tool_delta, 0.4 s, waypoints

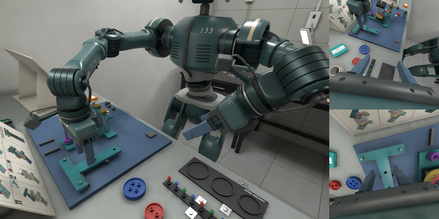R -210 330 354, 0 100 0, -72 0 69, 52. L 84 207 324, -57 71 42, 60 0 80, 76. Base. Camera 1249, 1 46 89, 100 -3 0

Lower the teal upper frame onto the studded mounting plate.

R500500528 L500500500 B500500500
